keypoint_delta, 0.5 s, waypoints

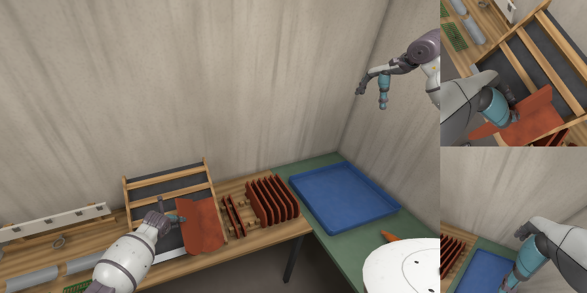R 604 418 835, 0 100 0, -13 0 99, 119, tips 21 -14 152, 30 130 154, 6 130 155. L -241 917 615, 60 62 51, 76 -64 -12, 7, tips 21 -41 153, 28 -68 154, 6 -68 154. Base. Camera 1182, -3 61 79, 100 5 0

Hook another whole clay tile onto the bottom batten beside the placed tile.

R501500500 L445509487500496502512488501t505472489i502519492m500511495 B500500500
